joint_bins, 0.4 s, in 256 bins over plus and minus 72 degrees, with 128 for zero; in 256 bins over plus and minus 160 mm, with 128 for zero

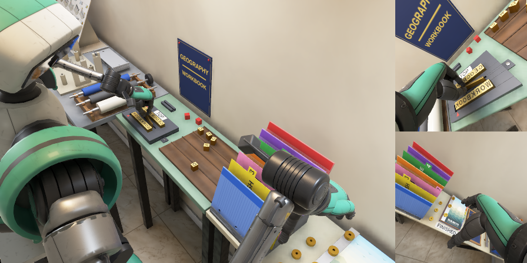R joints -7 64 53 120 75 -97 8, 380 -459 1093, 0 0 -100, 100 0 0, 96, tips 15 -12 123, 21 106 124, 4 106 125, -13 107 122, -28 104 102. L joints 43 83 -61 133 27 -61 64, 426 298 856, 5 15 -99, -100 -1 -6, 0, tips 16 -41 124, 18 -54 126, 7 -45 63, -11 -43 56, -22 -42 51. Torso joints 256. Base. Camera 24 -621 1585, 44 63 -64, 82 -58 0

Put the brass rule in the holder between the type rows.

128 128 128 128 128 128 128 255 128 128 128 128 128 128 128 128 128 128 128 128 128 128 128 135 125 119 127 125 123 135 1 128 128 128 128 128 128 128 128 128 128 128 128 128 128 128 128 128 128 128
